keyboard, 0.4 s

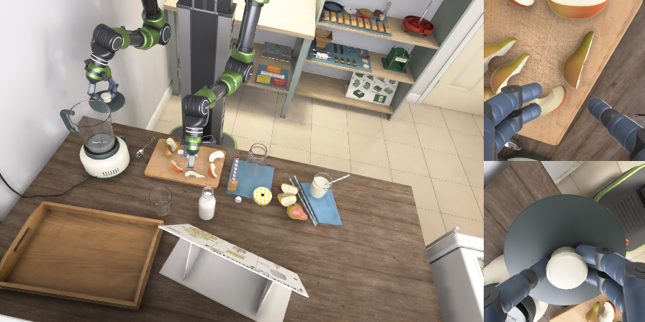R -444 825 935, 0 100 0, 63 0 78, 23, tips 0 -20 144, 12 19 146, -12 21 146. L -92 914 714, -14 99 3, 14 5 -99, 45, tips 0 32 146, 12 -30 146, -12 -31 146. Base. Camera 1010, 10 78 62, 99 -12 0

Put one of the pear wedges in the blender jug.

R> x15 L> d6 f1 s2 k1 e2 l3
